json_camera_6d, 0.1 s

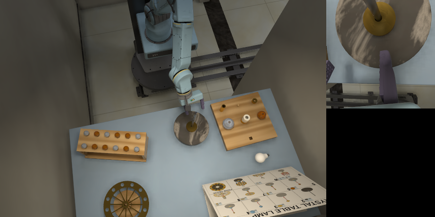R 116 15 1165, 21 80 57, -94 33 -11, 68. Base. Camera 1947, -2 -35 -94
{"arm": {"position": [0.116, 0.015, 1.165], "rotation": [0.274, 0.508, -0.817, -0.937, 0.330, -0.110], "gripper": 0.068}, "base": [0.000, 0.000, 0.000]}

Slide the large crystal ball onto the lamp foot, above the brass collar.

{"arm": {"position": [0.155, -0.005, 1.155], "rotation": [0.325, 0.493, -0.807, -0.911, 0.393, -0.127], "gripper": 0.068}, "base": [0.000, 0.000, 0.000]}
